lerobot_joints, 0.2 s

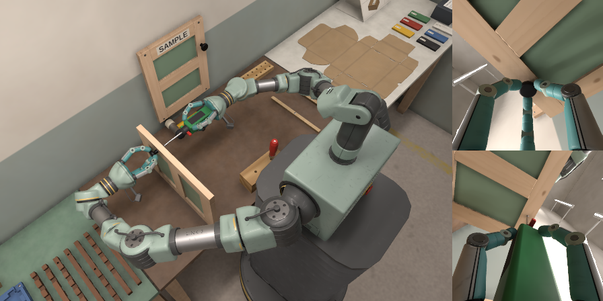R joints 58 29 -67 94 -50 34 100, 522 90 270, 7 100 0, 5 0 100, 42, tips 0 -28 145, 27 12 145, -24 16 145. L joints 74 52 -90 56 -38 111 26, 531 268 268, -8 -100 -1, 19 -1 -98, 24, tips 0 21 145, 17 -10 145, -18 -10 145. Torso joints 395. Base. Camera -81 518 1233, 38 -38 -84, -74 -68 -3
{"right_j1.pos": 58.2, "right_j2.pos": 28.6, "right_j3.pos": -67.3, "right_j4.pos": 93.9, "right_j5.pos": -49.5, "right_j6.pos": 33.6, "right_j7.pos": 99.6, "right_grip.pos": 30, "right_thumb_x.pos": 0.0, "right_thumb_y.pos": -28.2, "right_thumb_z.pos": 145.1, "right_index_x.pos": 27.4, "right_index_y.pos": 12.4, "right_index_z.pos": 145.0, "right_middle_x.pos": -24.3, "right_middle_y.pos": 15.6, "right_middle_z.pos": 145.4, "left_j1.pos": 73.8, "left_j2.pos": 52.4, "left_j3.pos": -89.7, "left_j4.pos": 55.8, "left_j5.pos": -38.1, "left_j6.pos": 111.1, "left_j7.pos": 26.4, "left_grip.pos": 17, "left_thumb_x.pos": 0.0, "left_thumb_y.pos": 20.6, "left_thumb_z.pos": 145.3, "left_index_x.pos": 16.6, "left_index_y.pos": -9.8, "left_index_z.pos": 144.7, "left_middle_x.pos": -17.9, "left_middle_y.pos": -10.4, "left_middle_z.pos": 144.8, "t1.pos": 394.8, "forward.pos": 0.0, "left.pos": 0.0, "turn_left.pos": 0.0}

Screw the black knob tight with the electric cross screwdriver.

{"right_j1.pos": 58.4, "right_j2.pos": 28.8, "right_j3.pos": -67.4, "right_j4.pos": 93.8, "right_j5.pos": -49.2, "right_j6.pos": 34.2, "right_j7.pos": 99.8, "right_grip.pos": 19, "right_thumb_x.pos": 0.0, "right_thumb_y.pos": -8.6, "right_thumb_z.pos": 136.5, "right_index_x.pos": -0.3, "right_index_y.pos": 0.3, "right_index_z.pos": 132.1, "right_middle_x.pos": 1.4, "right_middle_y.pos": -1.4, "right_middle_z.pos": 130.6, "left_j1.pos": 73.8, "left_j2.pos": 51.9, "left_j3.pos": -89.7, "left_j4.pos": 54.9, "left_j5.pos": -38.5, "left_j6.pos": 112.3, "left_j7.pos": 25.7, "left_grip.pos": 7, "left_thumb_x.pos": -1.0, "left_thumb_y.pos": -1.6, "left_thumb_z.pos": 134.1, "left_index_x.pos": -8.3, "left_index_y.pos": 5.2, "left_index_z.pos": 128.7, "left_middle_x.pos": 8.0, "left_middle_y.pos": 4.6, "left_middle_z.pos": 128.1, "t1.pos": 394.9, "forward.pos": 0.0, "left.pos": -0.1, "turn_left.pos": 0.0}
